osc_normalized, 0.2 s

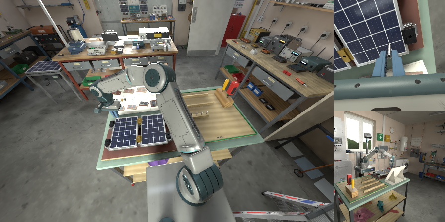R 501 391 165, -1 -1 -100, 26 97 -2, 9. Base. Camera 0 138 737, 64 -11 -76, -17 -99 0

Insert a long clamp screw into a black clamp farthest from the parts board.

[-0.003, 0.225, -0.002, 0.000, 0.000, 0.000, 1.00, 0.000, 0.000, 0.000]
